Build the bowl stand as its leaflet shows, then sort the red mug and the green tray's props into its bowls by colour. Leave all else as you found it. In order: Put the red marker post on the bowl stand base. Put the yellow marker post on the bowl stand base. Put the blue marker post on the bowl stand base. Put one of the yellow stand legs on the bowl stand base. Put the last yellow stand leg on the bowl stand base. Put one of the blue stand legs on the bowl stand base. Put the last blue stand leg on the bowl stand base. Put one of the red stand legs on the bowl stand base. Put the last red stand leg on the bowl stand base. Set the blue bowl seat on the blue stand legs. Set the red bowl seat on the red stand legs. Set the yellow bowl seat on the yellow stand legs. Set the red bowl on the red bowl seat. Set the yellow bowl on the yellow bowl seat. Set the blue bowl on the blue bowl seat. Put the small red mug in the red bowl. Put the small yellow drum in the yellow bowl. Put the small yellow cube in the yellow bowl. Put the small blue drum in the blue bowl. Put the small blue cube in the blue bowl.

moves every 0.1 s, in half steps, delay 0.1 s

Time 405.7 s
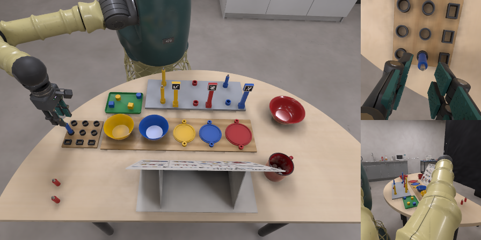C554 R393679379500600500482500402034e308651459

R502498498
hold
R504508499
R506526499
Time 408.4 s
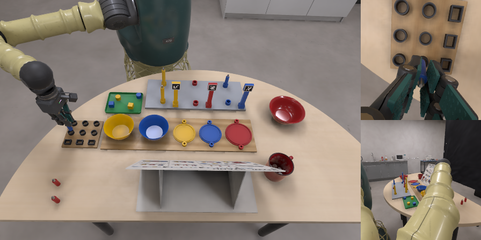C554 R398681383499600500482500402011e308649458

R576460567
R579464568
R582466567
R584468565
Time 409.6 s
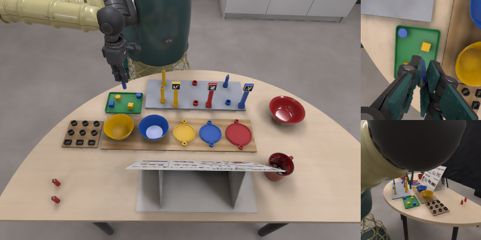C554 R453661421498600499482499402011e337594437

R603478534e600410464
R606480529e606416465
R607482525e609426468
R608484519e613434471
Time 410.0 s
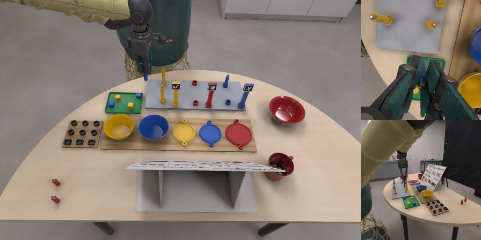C554 R475656428498600500482499402011e360575429

R609488515e615444471
R610490511e614452473
R609492507e614460475
R612494504e615468478
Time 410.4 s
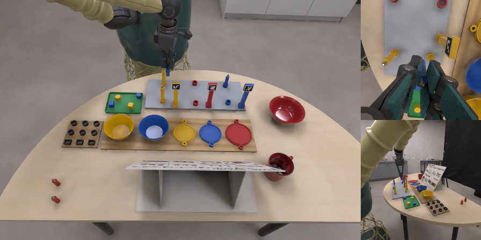C554 R498654431498600500482500402011e385563424

R611500499e613478479
R610504493e610486481
R609508489e608492482
R609514487e610498483
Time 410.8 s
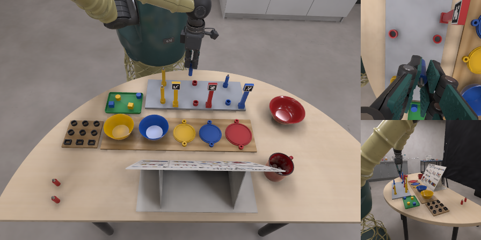C554 R521654431498600500482500402011e410559420

R608520482e606506482
R603528479e604514481
R599538476e600520481
R593552477e596528482
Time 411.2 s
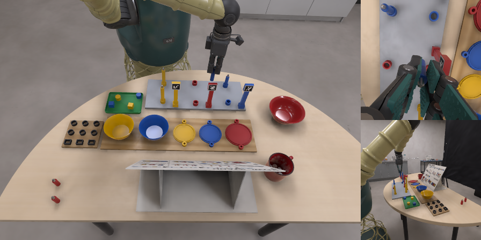C554 R544659427498600500482500402011e433562416

R583566477e590536480
R561578480e574538481
R540580486e555536481
R522568492
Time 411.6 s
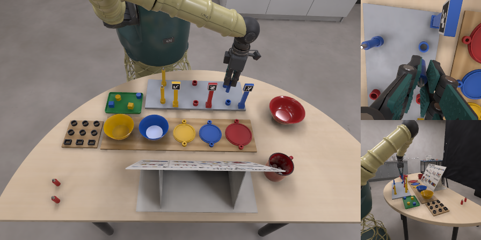C554 R559674423499600501482500402011e450570412

R511548498
R502526500
hold
hold
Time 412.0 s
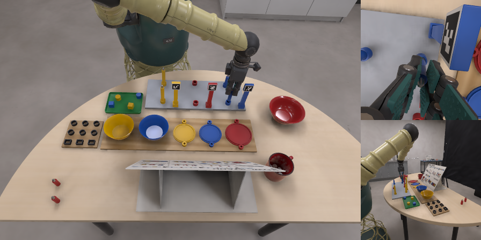C554 R561683423499600500482500402011e453572411

hold
R500502500
R500506500
R500510500
R500512500
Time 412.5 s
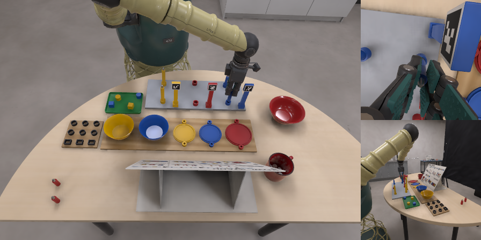C554 R561684423500600500482500402011e453572411

R500512500
R500512500
R500512500
R500512500
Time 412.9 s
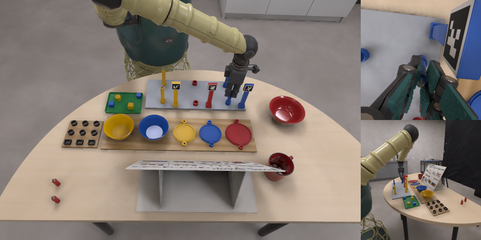C554 R561686423500600500482500402011e454573410

R500512500
R500510500e500512492
Re498510491
hold
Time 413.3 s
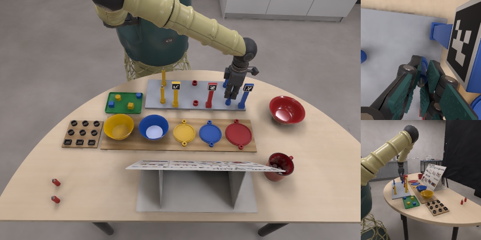C554 R561688423500600500482500402011e454575409

hold
hold
hold
R500500500502498500517
hold
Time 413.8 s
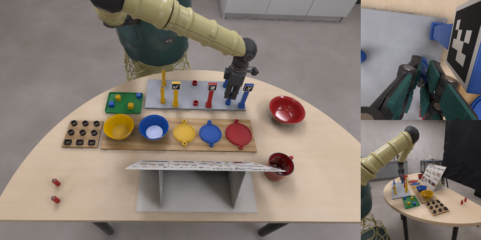C554 R561688423500600500483500402011e454575409

R500500500500500500500
R500500500
hold
hold
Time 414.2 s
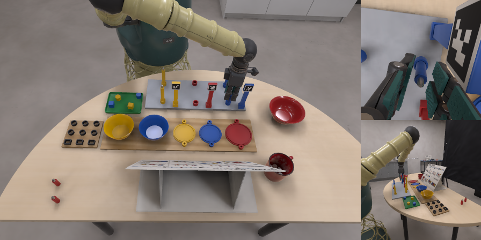C554 R561689423500600501483501401028e454575409

R500474500
R498444500
R489418494
R478406487e450468514
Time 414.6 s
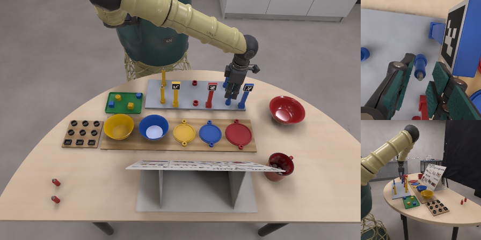C554 R560681422500600501483501401028e450571411

R462406478e434474510
R449416473e427478509
R434428463e417482507
R423442457e411490503
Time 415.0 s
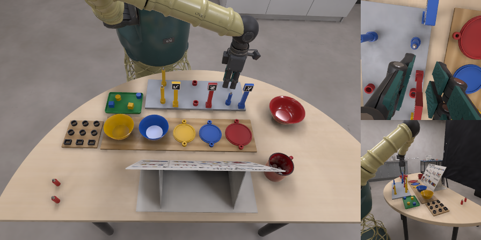C554 R551661417500600501483501401028e434565413

R416456451e408498501
R413468449e408504501
R409478446e406508500
R405486447500500502503e408514501
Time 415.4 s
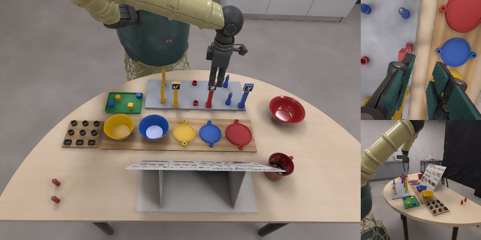C554 R533652406500600501483501401028e413566413

R405492445e409518503
R407498445e413522504
R407502447e415526504
R407506447e417528507
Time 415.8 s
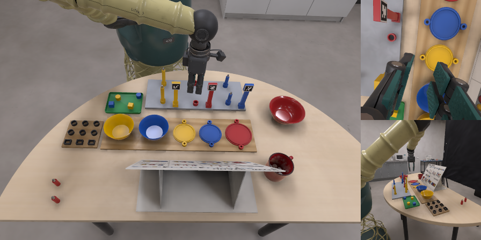C554 R513650394500600501483501401031e393571414

R407510447e421532508
R409514446e425534508
R407516445e426534511
R409516448500500502503e430536512
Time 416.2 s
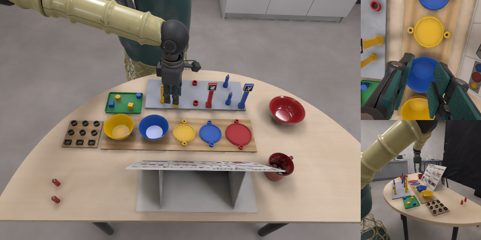C554 R493652383500600501483501401031e376578416

R409520448e432538512
R409522448e436538513
R409524448e437540515
R411524448e441540516
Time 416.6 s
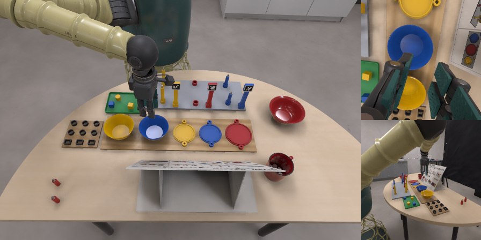C554 R473656371500600501483501401034e361587419

R411526448e446540515
R411528448e448540515
R411530448e452540516
R413530449e456540515
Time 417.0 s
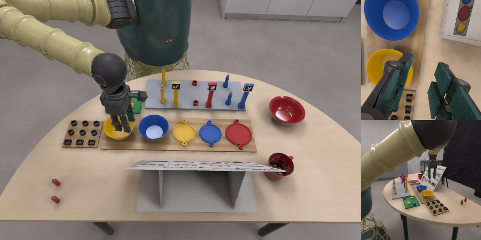C554 R453662359500600501483501401034e349596422

R413530449e460538514
R413532449e462538514
R413534449e466536513
R412536451e468536514
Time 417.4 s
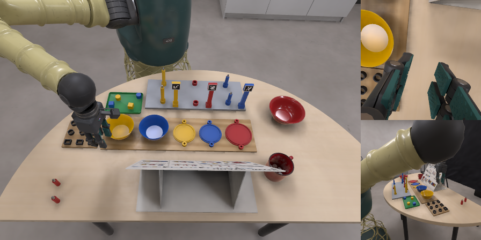C554 R434669348500600501483501401034e341605425

R414536451e473534511
R414536451e478530509
R415538449e480530508
R416540451
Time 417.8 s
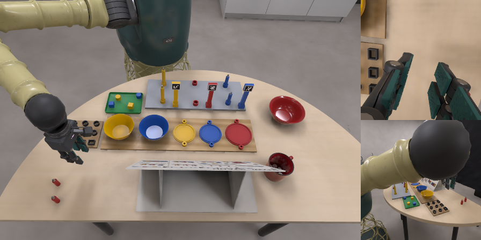C554 R415677337500600501483501401034e335612428

R422540455
R429540458
R449532469
R469524481
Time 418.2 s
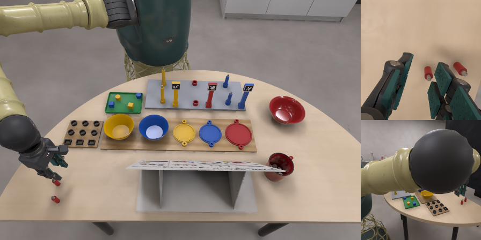C554 R399686327500600501483501401034e333616428

R488512491
hold
hold
R500498502
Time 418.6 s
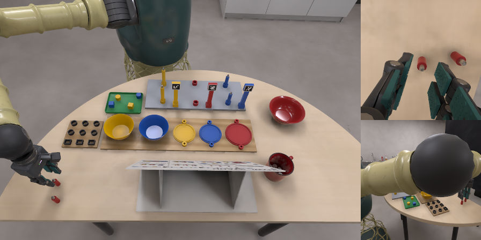C554 R396688325500600501483501401034e333617428

R500502500
R504516499
R508532500498502500500e499514496
R506540499e499518494
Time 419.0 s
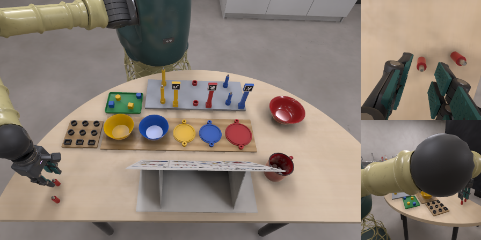C554 R396691325500600500483500401034e334618427

R502538500
R502526500
R500512502
R502504502
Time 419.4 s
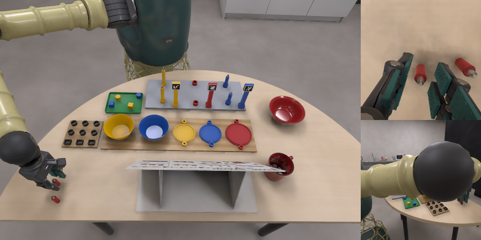C554 R397698325500600500482500402034e334620426

hold
hold
R500498502500500500466
hold
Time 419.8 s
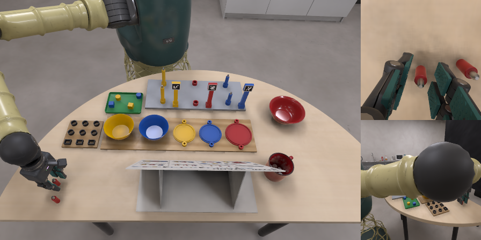C554 R397698325500600500482500402034e333620427

hold
hold
hold
hold
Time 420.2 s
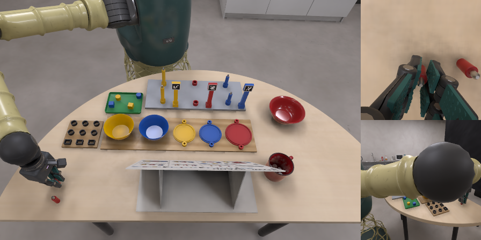C554 R397698325500600500482500402011e333620427

R506476511
R513456525
R527450555
R540458580
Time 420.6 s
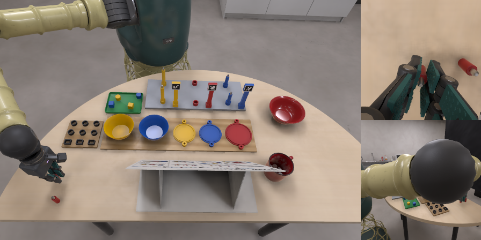C554 R399691331500600499482499402011e330619430

R550462592e471510533
R554464593e476510528
R554468593e481508522
R554468593e483506521
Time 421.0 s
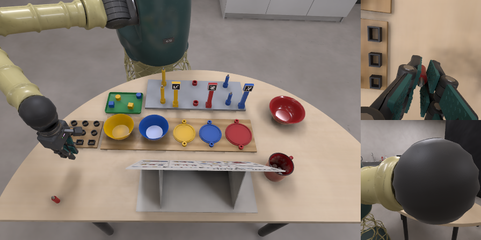C554 R410684351500600499482499402011e324621437

R556470592e491500514
R560470591e496494509
R565472590e503484503
R567472590e506480499
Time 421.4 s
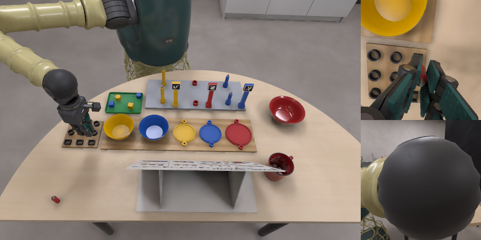C554 R422678371499600499482499402011e323620440

R567474588e511476494
R570476585e519468490
R574476583e526458485
R576478584e533454480
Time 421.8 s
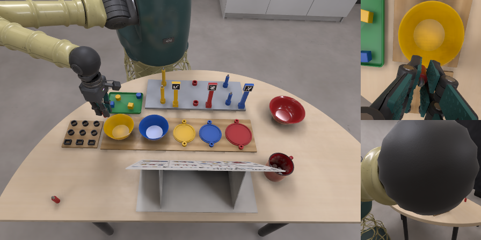C554 R437673390499600499482499402011e326613438

R577478580e537446479
R579480578e548440476
R582482577e555436473
R584484575e564432471
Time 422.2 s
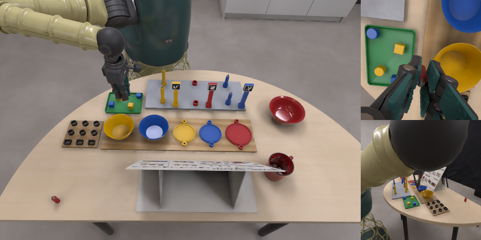C554 R453669407499600499482499402011e336600433

R587486572e572430470
R587488570e580430470
R590490568e588432470
R592490567e598432470
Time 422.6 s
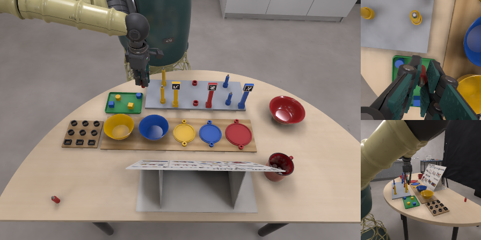C554 R472666422499600499482499402011e354584427

R594496565e606436472
R597500564e614440473
R600504560502498498500e620446477
R598508558e623452479
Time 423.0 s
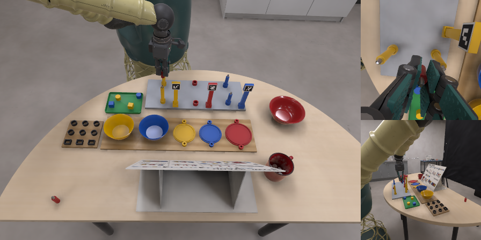C554 R492666436498600499482499402011e379570421

R598516556e625460480
R597524552e629468481
R596538547e633480481
R589552542e629492483
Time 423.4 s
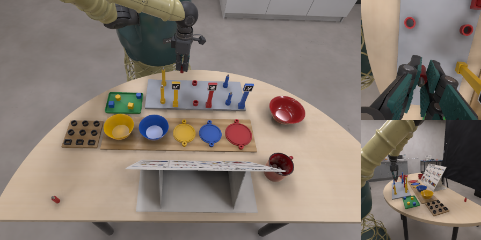C554 R512672447498600500483499402011e407562418

R573568532e616504482
R550576523e596514482
R528566514e565516483
R513548507e537514488
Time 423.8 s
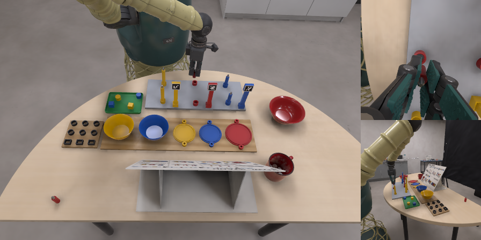C554 R523686452498600500483500402011e429564414

R503526503
hold
hold
hold
R502502498
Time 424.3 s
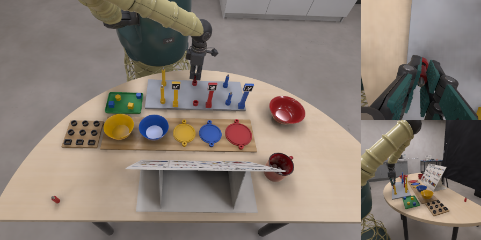C554 R523690453499600500483500401011e431565413

R500504498500500498500
R500506500
R500510500
R500512500
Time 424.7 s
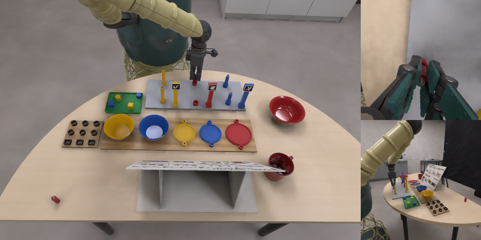C554 R523691452500600501483501402011e431565413

R500512500
R500510500
R500512500
R500512500
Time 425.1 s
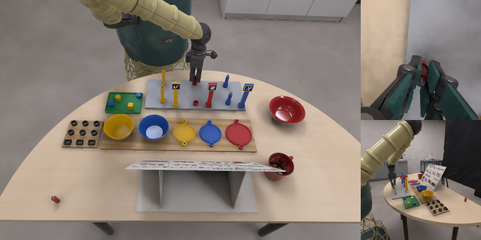C554 R523694452500600501483501401011e433566413

R500512500
R500510500
hold
hold
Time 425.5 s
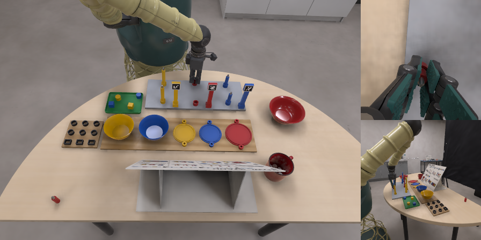C554 R523696452500600501483501401011e434566412

hold
hold
R500502500500502500517
hold
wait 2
